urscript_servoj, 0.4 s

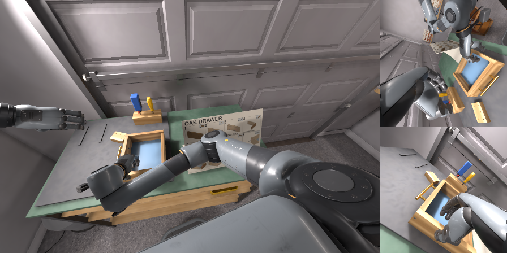R joints 56 7 -85 98 19 -102 109, 429 156 124, 1 -1 -100, 98 -18 1, 34, tips 17 21 124, 26 72 125, 6 72 124, -15 73 121. L joints 57 98 -53 111 136 -50 -96, 562 282 334, 54 -10 -84, 17 98 -1, 36, tips 17 -20 123, 26 -73 125, 6 -73 124, -15 -73 121. Torso joints 775. Base. Camera 124 -26 688, 62 -22 -75, -33 -94 0
servoj([0.9769, 0.1217, -1.4871, 1.7070, 0.3231, -1.7723, 1.9071]) # right
rq_move(163) # right
set_thumb([0.017, 0.021, 0.124]) # right
set_index([0.026, 0.072, 0.125]) # right
set_middle([0.006, 0.072, 0.124]) # right
set_ring([-0.015, 0.073, 0.121]) # right
servoj([0.9930, 1.7129, -0.9239, 1.9406, 2.3793, -0.8799, -1.6693]) # left
rq_move(159) # left
set_thumb([0.017, -0.020, 0.123]) # left
set_index([0.026, -0.073, 0.125]) # left
set_middle([0.006, -0.073, 0.124]) # left
set_ring([-0.015, -0.073, 0.121]) # left
set_torso([0.775])
set_base([0.000, 0.000, 0.0000])

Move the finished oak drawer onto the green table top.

servoj([0.9549, 0.1164, -1.5179, 1.6659, 0.3003, -1.7297, 1.9187]) # right
rq_move(175) # right
set_thumb([0.017, 0.023, 0.124]) # right
set_index([0.026, 0.069, 0.125]) # right
set_middle([0.006, 0.071, 0.124]) # right
set_ring([-0.015, 0.071, 0.121]) # right
set_thumb([0.016, -0.020, 0.123]) # left
set_index([0.026, -0.074, 0.125]) # left
set_middle([0.006, -0.074, 0.124]) # left
set_base([0.000, 0.000, -0.0001])
